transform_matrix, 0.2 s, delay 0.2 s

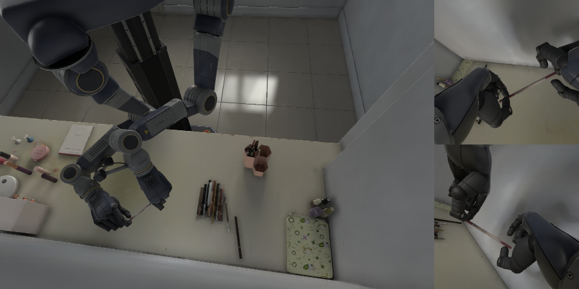R 362 -363 123, 71 21 -67, 68 4 73, 14, tips 17 26 106, 17 68 108, 7 43 74, -10 40 66, -22 39 59. L 356 -263 121, 0 -11 -99, -100 -1 0, 0, tips 16 -38 106, 19 -52 108, 7 -45 63, -11 -43 56, -22 -42 51. Camera 631 -180 841, -39 24 -89, 61 79 -5
right matrix: -0.183 0.680 0.710 0.362 0.977 0.042 0.211 -0.363 0.114 0.732 -0.671 0.123; gripper: 0.014; thumb: 0.017 0.026 0.106; index: 0.017 0.068 0.108; middle: 0.007 0.043 0.074; ring: -0.010 0.040 0.066; little: -0.022 0.039 0.059
left matrix: 0.011 -1.000 0.001 0.356 -0.994 -0.011 -0.112 -0.263 0.112 0.000 -0.994 0.121; gripper: 0.000; thumb: 0.016 -0.038 0.106; index: 0.019 -0.052 0.108; middle: 0.007 -0.045 0.063; ring: -0.011 -0.043 0.056; little: -0.022 -0.042 0.051

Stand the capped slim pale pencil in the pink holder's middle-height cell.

right matrix: -0.164 0.694 0.701 0.358 0.980 0.034 0.196 -0.400 0.112 0.719 -0.686 0.123; gripper: 0.015; little: -0.021 0.039 0.059
left matrix: -0.017 -1.000 0.022 0.359 -0.995 0.015 -0.099 -0.240 0.099 -0.023 -0.995 0.125; thumb: 0.023 -0.051 0.099; index: 0.022 -0.040 0.099; ring: -0.011 -0.044 0.056
